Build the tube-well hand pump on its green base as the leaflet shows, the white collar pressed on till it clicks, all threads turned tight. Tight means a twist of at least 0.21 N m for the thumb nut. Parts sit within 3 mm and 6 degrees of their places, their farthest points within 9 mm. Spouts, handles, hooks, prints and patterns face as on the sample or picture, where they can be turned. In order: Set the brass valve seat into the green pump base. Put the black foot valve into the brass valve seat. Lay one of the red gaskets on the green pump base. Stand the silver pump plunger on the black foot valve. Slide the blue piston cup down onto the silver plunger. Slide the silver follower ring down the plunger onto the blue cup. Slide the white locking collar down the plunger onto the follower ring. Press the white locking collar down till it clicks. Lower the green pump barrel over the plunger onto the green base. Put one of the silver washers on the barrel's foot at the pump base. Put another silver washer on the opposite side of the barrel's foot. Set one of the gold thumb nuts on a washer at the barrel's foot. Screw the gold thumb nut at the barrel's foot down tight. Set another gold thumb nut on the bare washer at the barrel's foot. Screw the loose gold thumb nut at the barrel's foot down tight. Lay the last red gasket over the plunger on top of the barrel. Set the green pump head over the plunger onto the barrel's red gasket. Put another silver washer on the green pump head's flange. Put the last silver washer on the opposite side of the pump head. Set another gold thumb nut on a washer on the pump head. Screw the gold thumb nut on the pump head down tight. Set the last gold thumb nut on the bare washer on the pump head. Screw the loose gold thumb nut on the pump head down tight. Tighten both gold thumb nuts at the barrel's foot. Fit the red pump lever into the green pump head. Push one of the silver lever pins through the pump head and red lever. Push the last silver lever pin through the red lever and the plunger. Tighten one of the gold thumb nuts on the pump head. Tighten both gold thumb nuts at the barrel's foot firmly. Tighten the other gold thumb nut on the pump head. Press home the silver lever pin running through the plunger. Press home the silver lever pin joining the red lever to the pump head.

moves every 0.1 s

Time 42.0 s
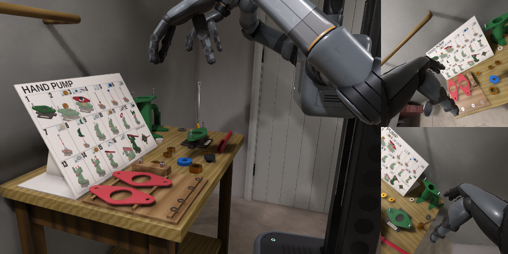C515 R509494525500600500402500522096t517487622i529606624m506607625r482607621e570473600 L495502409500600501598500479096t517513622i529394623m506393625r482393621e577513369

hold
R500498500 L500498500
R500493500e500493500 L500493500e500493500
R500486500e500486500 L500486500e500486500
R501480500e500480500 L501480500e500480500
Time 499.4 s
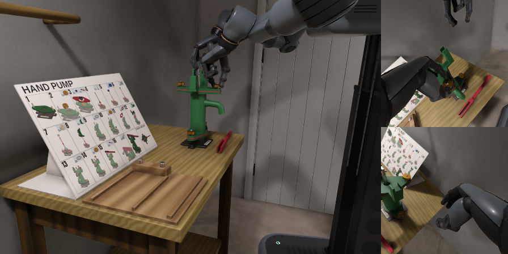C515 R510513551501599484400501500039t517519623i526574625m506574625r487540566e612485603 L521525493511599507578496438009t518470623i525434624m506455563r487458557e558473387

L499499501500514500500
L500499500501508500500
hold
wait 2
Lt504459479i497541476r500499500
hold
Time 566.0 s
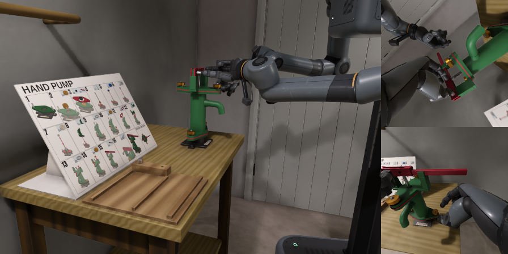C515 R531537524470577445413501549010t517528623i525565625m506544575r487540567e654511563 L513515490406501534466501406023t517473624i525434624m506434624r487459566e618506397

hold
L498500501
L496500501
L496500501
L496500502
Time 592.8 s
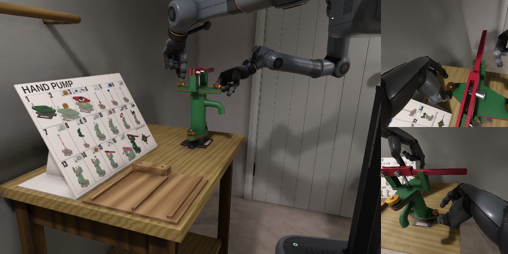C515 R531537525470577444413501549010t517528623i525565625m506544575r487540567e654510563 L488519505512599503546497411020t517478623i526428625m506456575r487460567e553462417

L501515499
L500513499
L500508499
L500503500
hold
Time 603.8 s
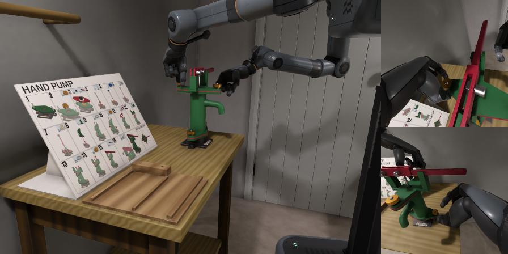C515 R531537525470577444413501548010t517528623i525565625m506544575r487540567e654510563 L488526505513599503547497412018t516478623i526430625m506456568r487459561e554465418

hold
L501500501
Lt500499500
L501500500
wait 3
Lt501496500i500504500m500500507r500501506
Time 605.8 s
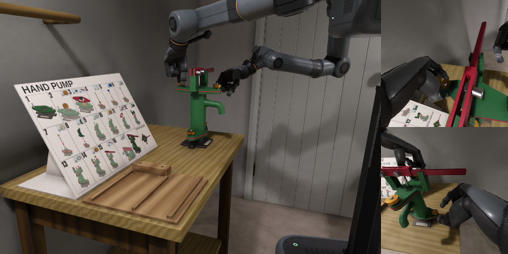C515 R531537525470577444413501549010t517528623i525565625m506544575r487540567e654510563 L489526506513599503547497412010t515472623i525435625m506456569r487460561e554465418

L498501498500502500500m500500497r500500497
L497501498500506500500
L497501499500508500500i498522491m500500497r500499498
L497501499500509500500
L498501499500508500500
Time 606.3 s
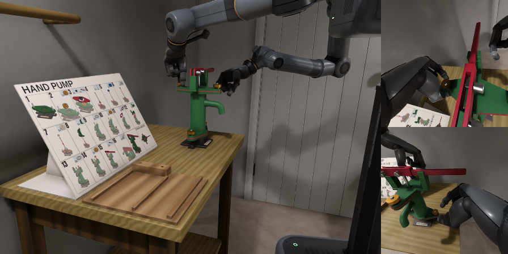C515 R531537525470577444413500549010t517528623i525565625m506544575r487540567e654510563 L489526506514599502538497407010t517472623i525435625m506456565r487459558e553465421

Lm500499499r500499499
hold
R499500500 L498501499
hold
L497501499500503501500
L496501499500506501500
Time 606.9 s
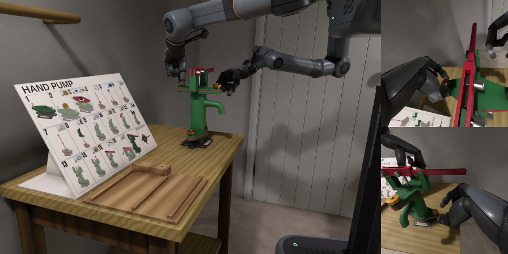C515 R531537525470577444413500549010t517528623i525565625m506544575r487540567e654510563 L489526506513599501533497406011t518472623i525436625m506455564r487458557e553465422

L496501500500509500500
L496501500500510500500
L496501500500508500500
Lt499478493i498521492r500499500
hold
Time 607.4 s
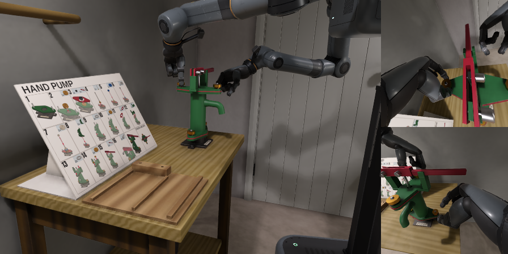C515 R531537525470577444413500548010t517528623i525565625m506544575r487540567e654510563 L489526506514599499521497402011t519473623i525436625m506455564r486458557e552464427

hold
Lt501467487i498530486
Lt502462483i497535482
Lt502460482i497537481
Li497537480
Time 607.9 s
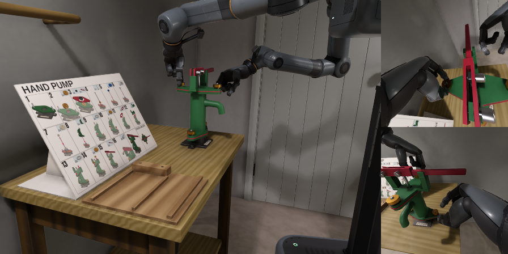C515 R531537525470577444413500549010t517528623i525565625m506544575r487540567e654510563 L489526506514599500521497402003t511467622i525440624m506455564r486457557e552464427

Lt509466484i497534481
hold
L497501499500501501500
L497501499500504501500
L497501499500507500500t511464483i497534480
L497501499500506500500
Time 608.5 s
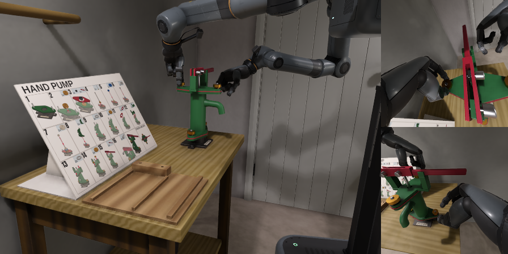C515 R531537525470577444413500549010t517528623i525565625m506544575r487540567e654510563 L488525506513599499515497401006t512469622i525439624m506455564r486457557e552464428

hold
L498501498
L498501499
L498502499500501500500t510464483i497535480
L498502499500503500500t509466485i497533482
L499501499500506500500t509467486i497532483
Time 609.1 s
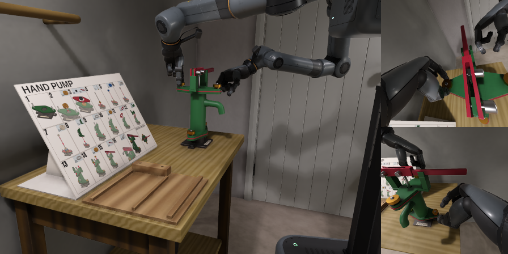C515 R531537525470577444413500549010t517528623i525565625m506544575r487540567e654510563 L488525506513599499512497401007t512470623i525437625m506455564r486457557e552464429

L499502500500508500500
L499502500500508500500t509468487i498532484
L499502500500508500500
L500502500500507500500t507468487i497531485
L500502499500505500500
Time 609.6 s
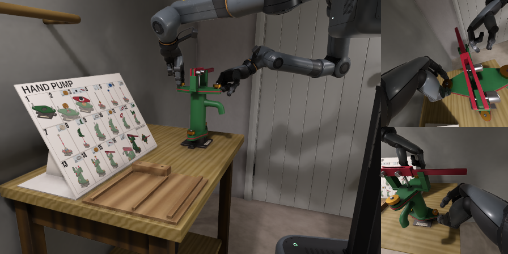C515 R531537525470577444413501549010t517528623i525565625m506544575r487540567e654510563 L488525506513599498500498400009t515471623i525436625m506455564r486457557e551463435

hold
hold
L500502500499503500500
L501502500499506500500
L501502500500508500500
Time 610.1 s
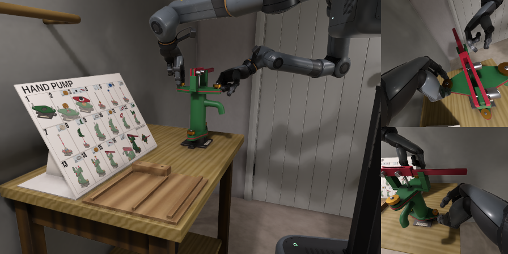C515 R531537525470577444413501549010t517528623i525565625m506544575r487540567e654510563 L488525506512599497494497400010t515471623i525436625m506455564r486457557e551462437

L501502500500508500500
L501502499500508500500t504468487
L501502500500508500500
L502502499500506500500
L502502499
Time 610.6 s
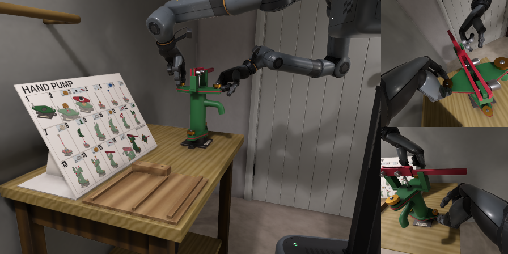C515 R531537525470577444413501549010t517528623i525565625m506544575r487540567e654510563 L488525506512599496484498401010t517472624i525436625m506455564r486457557e551460444

hold
L500500499500500500500
Lt501468487i497531485
hold
hold
hold
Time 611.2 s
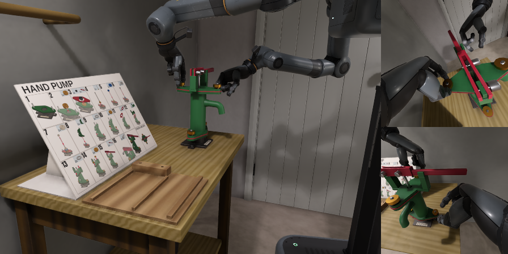C515 R531537525470577444413501549010t517528623i525565625m506544575r487540567e654510563 L488525506512599496485498401010t516472624i525436625m506455564r486457557e551460444

L500500500500505500500
L501500500500508500500
L501500500500507500500
L500500500500498500500
hold
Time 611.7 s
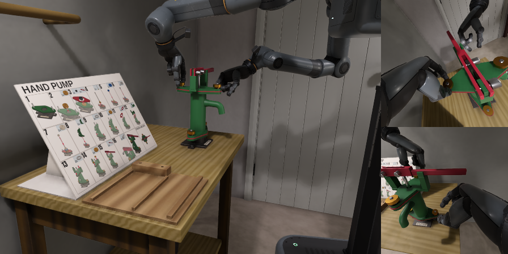C515 R531537525470577444413501548010t517528623i525565625m506544575r487540567e654510563 L488525506512599496483498401010t516472623i525436625m506455564r486457557e552458448

L500500499
Lt500468487
hold
L500500501500500500500
hold
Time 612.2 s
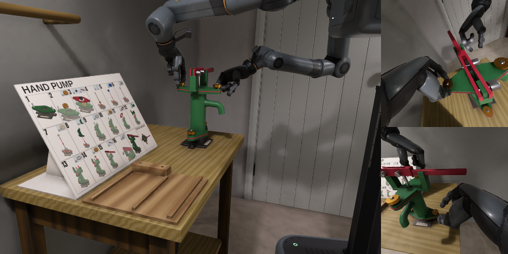C515 R531537525470577444413501548010t517528623i525565625m506544575r487540567e654510563 L488525506512599496484498401010t515472623i525436625m506455564r486457557e551459446

hold
hold
Lt500479493i499521492
Lt500495499i500505499
Lt500501500i500499500
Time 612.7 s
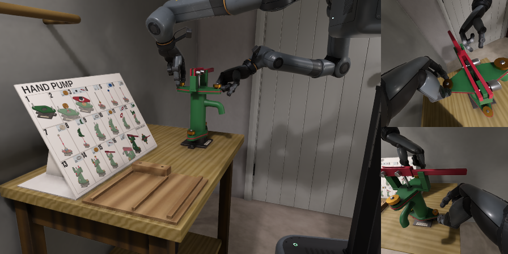C515 R531537525470577444413501548010t517528623i525565625m506544575r487540567e654510563 L488525506512599497484498401012t516473624i525435625m506455564r486457557e551459446

Li500498500
Lt499501500i500498500
Lt499501500i500498500
Lt500506500i501494500m500501503r500501502
Lt501507500m500501507r500502506
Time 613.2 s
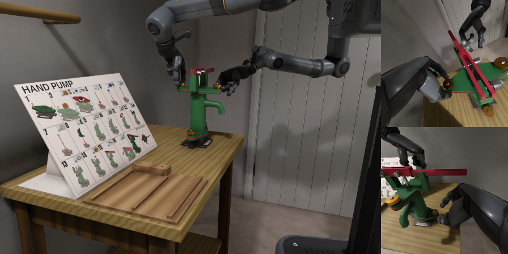C515 R531537525470577444413501549010t517528623i525565625m506544575r487540567e654510563 L488525507512599496483499401018t515478624i526430625m506456565r487458558e551459446

Lt501505500i500496500m500502507r500503507
Lt501501500i500499500m500500507r500502506
Lt501499500m500500505r500501504
Lr500500503
hold
Lt500499500
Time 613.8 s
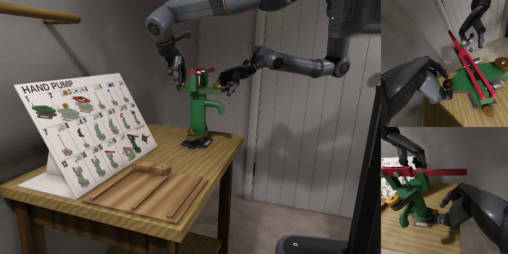C515 R531537525470577444413501549010t517528623i525565625m506544575r487540567e654510563 L488525507512599496483499401021t517479624i526428625m506456574r487460566e551459446

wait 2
L500498500
L500491499
L500485499500501500500
L500482499
L500484500
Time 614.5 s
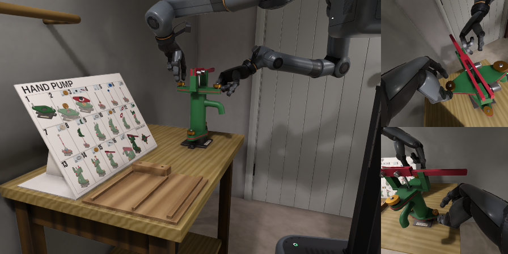C515 R531537525470577444413501548010t517528623i525565625m506544575r487540567e654510563 L488520506512599496482498402021t517479624i526428625m506456574r487460566e551458443

L500491500
hold
hold
R498509495504497498500t500499500i500501500 L497495496500494500500
R496518491508495497500t500494500i501506500 L494490492500488499500
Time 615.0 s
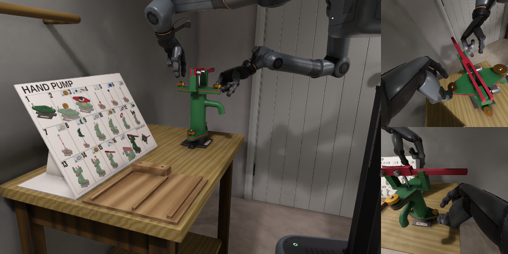C515 R531538524470578445412501548010t517528623i525565625m506544575r487540567e653511563 L488517506512599496483498401021t517479624i526428625m506456574r487460566e550457440

R491521490510493496500 L491489486500484499500
R486519492510492496500t500495500 L490491483501483499500
R483517496509491496500i500502500 L490496479501482498500
R482515497508490496500 L492502478500482498500e504503469
R482514497509490496500 L495510477500482498500
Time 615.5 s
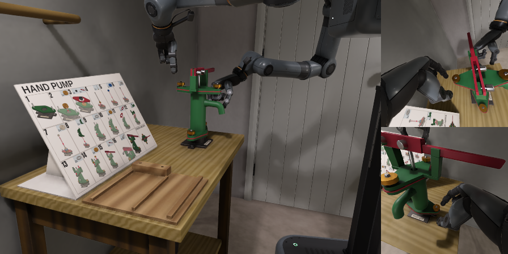C515 R524549521485589457406500533019t517522623i526571625m506544575r487540567e639511567 L482514497516599501517498401021t517479624i526428625m506456574r487460566e551459424

R483513497509490497500 L498517477500482498500
R483512496508490497500 L501524478500482498500
R484512495508490496500 L505529480501482498500
R484512495508490496500 L508533483501482498500
R485512495508490497500 L511536485500482498500
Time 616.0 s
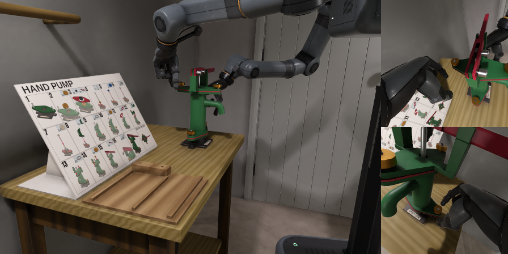C515 R515556519499595470401503515019t517522624i526571625m506544575r487540567e623508569 L484527486518598508549498413021t517479624i526428625m506456574r487460566e557467409

R486512495508490498500 L514540488500482498500e516515479
R489511495507491498500 L517543491500482498500
R493507496504494498500 L520545495501482498500
L523544499501483498500
L524541503500485498500
